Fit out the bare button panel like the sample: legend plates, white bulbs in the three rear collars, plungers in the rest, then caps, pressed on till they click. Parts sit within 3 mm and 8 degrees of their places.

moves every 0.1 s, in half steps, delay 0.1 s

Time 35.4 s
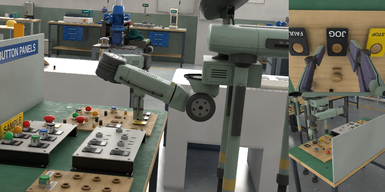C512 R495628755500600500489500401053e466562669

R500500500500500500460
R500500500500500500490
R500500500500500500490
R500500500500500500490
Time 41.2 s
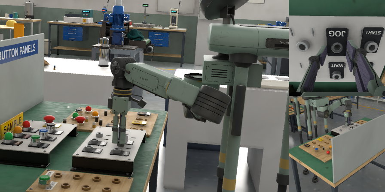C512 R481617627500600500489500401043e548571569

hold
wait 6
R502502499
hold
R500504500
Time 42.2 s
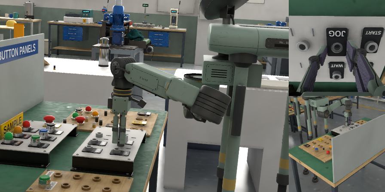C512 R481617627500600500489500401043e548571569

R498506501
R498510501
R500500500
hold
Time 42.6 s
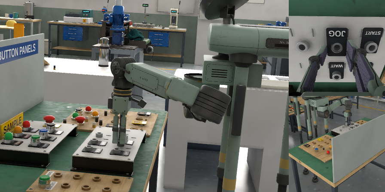C512 R481617627500600499489499401043e548571569

hold
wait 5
R498502501
R498504501
hold
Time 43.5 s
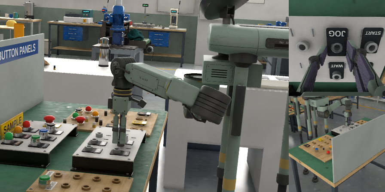C512 R481617627500600500489500401043e548571569

hold
R500504500
hold
R497504500
hold
R498504501
R500504503
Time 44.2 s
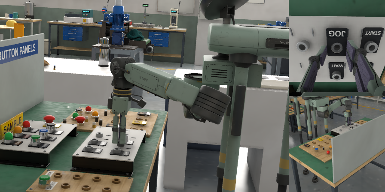C512 R481617627500600500489500401043e547571569

hold
R501504502
R504504502
R503504500
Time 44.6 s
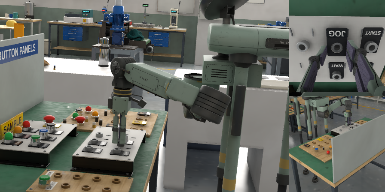C512 R481617627500600499489499401043e548571569

R502504499
R500504497
R499504496
R496504495
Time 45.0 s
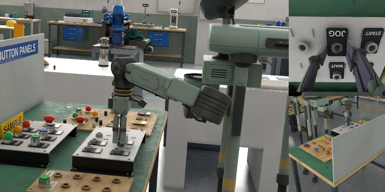C512 R481617627500600500489500401043e548572569

hold
R500500500
R503502500
hold
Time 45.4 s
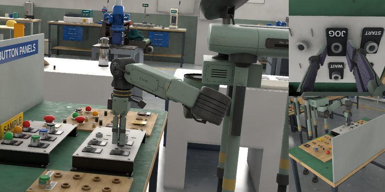C512 R481618627500600500489500401043e548572568

R500502500
R500504500
R500504500
R500504500
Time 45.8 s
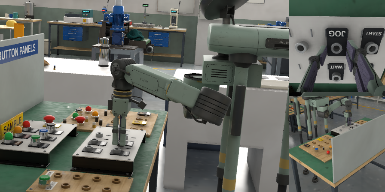C512 R481618627500600500489500401043e548572568

hold
R500504500
R500504500
R500504500
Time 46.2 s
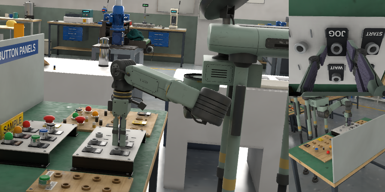C512 R481619627500600500489500401043e548573568

hold
R500504500
R500504500
R500504500
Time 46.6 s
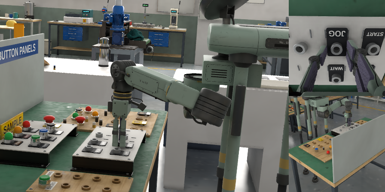C512 R481620627500600500489500401043e548573568

R500504500
R500504500
R500506500501502502500
hold
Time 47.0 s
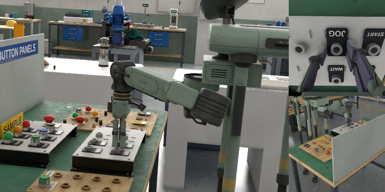C512 R481620627500600500489500401043e548573568

R500504500500500500500
hold
R500502500500500497500
hold
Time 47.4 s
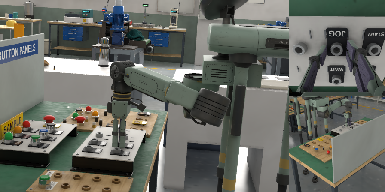C512 R481620627501600500488500401043e548573568

R502504499
R502504499500500500500
hold
R500504500499500498500
hold
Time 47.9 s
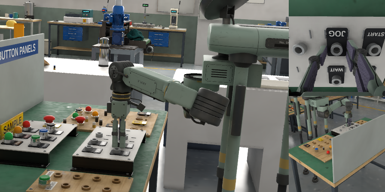C512 R481621627502600500488500401043e547573568

hold
R500504500500500500500
hold
R500500500
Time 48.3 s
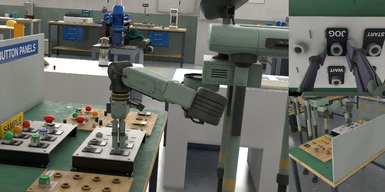C512 R481621627504600499489500401043e546573568

hold
hold
hold
hold
R500500500500500500511
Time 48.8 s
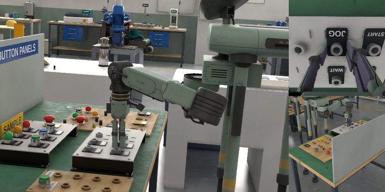C512 R481621627503600499488500401043e546573568

hold
hold
hold
R500494500
